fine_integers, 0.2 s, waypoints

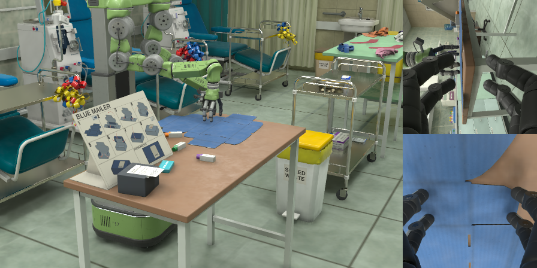R 523 -54 24, 0 0 -100, 0 100 0, 101, tips 19 -58 147, 18 58 147, -18 58 147, -18 -58 147. L 361 194 2, 25 -96 -11, -3 11 -99, 38, tips 18 27 146, 18 -27 146, -18 -27 146, -18 27 146. Base. Camera 1568 -2400 794, -41 86 -32, 90 43 0
52265,-5410,2391,47,-31407,39,10056,1877,-5816,14673,1842,5840,14676,-1842,5840,14667,-1842,-5805,14654,36101,19431,169,-2880,22056,-19728,3778,1842,2689,14641,1842,-2689,14633,-1842,-2688,14633,-1842,2677,14631,0,0,0

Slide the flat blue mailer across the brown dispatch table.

58674,-13332,3249,-203,-31440,-31,9965,1832,-5773,14582,1842,5853,14687,-1842,5864,14673,-1842,-5800,14662,36152,19410,164,-2879,22078,-19682,3830,1842,2713,14646,1842,-2721,14640,-1842,-2720,14640,-1842,2710,14639,-2,-2,-2
